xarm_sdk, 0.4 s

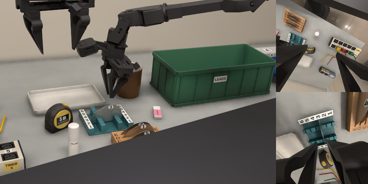R 441 -6 97, 3 17 -99, -98 17 0, 20. L 338 180 290, 0 1 -100, -2 100 1, 66. Camera -380 458 570, 74 -50 -44, -53 -85 7
right.set_servo_cartesian([441.0, -6.3, 96.9, -179.9, 9.7, -99.9])
right.set_gripper_position(260)
left.set_servo_cartesian([337.6, 179.6, 289.7, 179.3, 0.1, -178.9])
left.set_gripper_position(850)

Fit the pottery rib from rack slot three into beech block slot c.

right.set_servo_cartesian([440.6, -6.7, 93.3, -180.0, 9.5, -99.9])
left.set_servo_cartesian([337.5, 179.6, 289.7, 179.4, 0.1, -179.0])
